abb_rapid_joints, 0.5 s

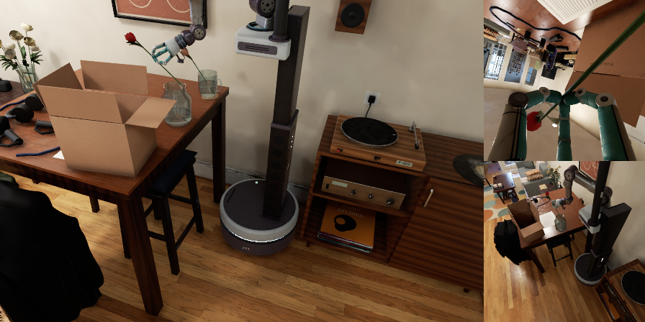R joints -38 59 121 -63 -77, 454 315 1226, 70 55 -46, -53 83 19, 2, tips 0 -11 111, 6 3 110, -5 3 110. Torso joints 983. Camera -369 1528 1729, 25 -77 -59, -94 -33 3
MoveAbsJ [-38.5,59.3,121.5,-63.5,-77.3], vmax, fine, tool0;
g_MoveTo 2.2;
Set_thumb [0.0,-11.2,111.0];
Set_index [5.7,3.3,110.3];
Set_middle [-4.8,2.8,109.9];
Set_torso [982.7];

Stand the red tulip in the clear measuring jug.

MoveAbsJ [-36.9,55.4,126.1,-68.5,-77.6], vmax, fine, tool0;
g_MoveTo 0.0;
Set_thumb [0.0,-7.3,109.0];
Set_index [2.8,1.9,108.4];
Set_middle [-2.2,1.1,107.5];
